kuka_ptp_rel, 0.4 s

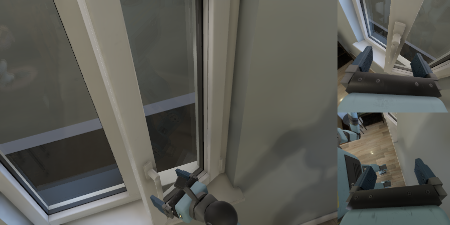R joints 85 28 -36 120 -80 88 12, 412 -69 1503, 15 75 -64, 99 -15 6, 94. L joints -2 39 56 126 -146 75 7, 392 733 1314, 82 52 -25, 54 -84 0, 94. Torso joints 423. Camera -4 786 1992, 70 -14 -70, -28 -95 -9

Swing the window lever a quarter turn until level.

L: PTP_REL {A1 -0.96, A2 -3.08, A3 -1.72, A4 -1.91, A5 -1.80, A6 -4.79, A7 -1.66}
L: GRIP(46.1)
